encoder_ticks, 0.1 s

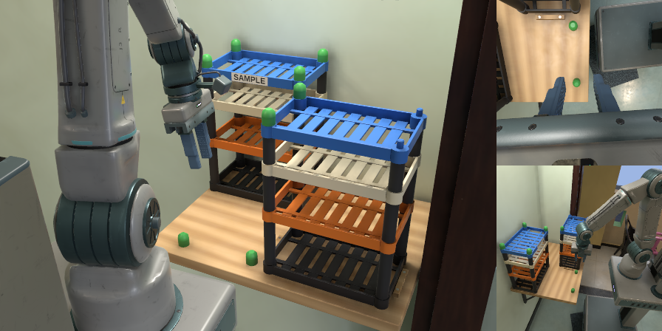R joints -14 9 -2 129 -13 46 113, 381 40 997, -1 -18 -98, -100 2 1, 37. Torso joints 524. Base. Camera -439 -396 1473, 81 33 -47, 37 -93 -3
1887,2155,2031,3521,1900,2571,3337,37,524,0,0,2048

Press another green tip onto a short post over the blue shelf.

1856,2231,2047,3528,1884,2499,3425,37,524,0,0,2048
